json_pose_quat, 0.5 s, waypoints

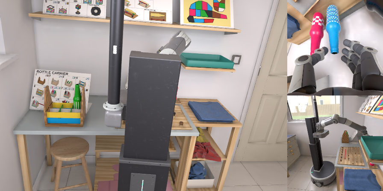R 910 -168 242, 58 -22 -79, 46 88 9, 44, tips 0 -34 176, 30 33 178, 0 32 178, -30 33 178. Base. Camera -971 51 814, 92 -2 -38, 1 -100 9
{"arm": {"position": [0.910, -0.168, 0.242], "rotation": [0.325, 0.237, 0.915, -0.036], "gripper": 0.044, "thumb": [0.000, -0.034, 0.176], "index": [0.030, 0.033, 0.178], "middle": [0.000, 0.032, 0.178], "ring": [-0.030, 0.033, 0.178]}, "base": [0.000, 0.000, 0.000]}

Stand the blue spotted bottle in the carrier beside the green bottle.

{"arm": {"position": [0.910, -0.168, 0.220], "rotation": [0.324, 0.232, 0.916, -0.039], "index": [0.030, 0.033, 0.179], "middle": [0.000, 0.033, 0.178], "ring": [-0.030, 0.033, 0.179]}}
